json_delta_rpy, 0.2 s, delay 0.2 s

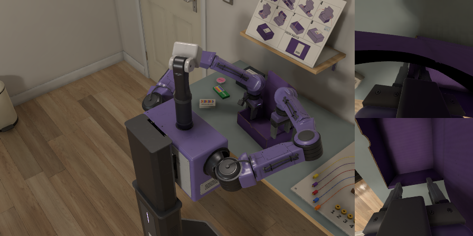R 515 -80 868, 0 1 -100, 99 -13 0, 66. L 544 140 814, 1 8 -100, -12 -99 -8, 30. Base. Camera -569 -930 2125, 40 64 -65, 82 -57 -6

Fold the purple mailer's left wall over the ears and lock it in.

{"left": {"position": {"x": -0.1, "y": 0.6, "z": 0.6}, "grip": 0.00}}
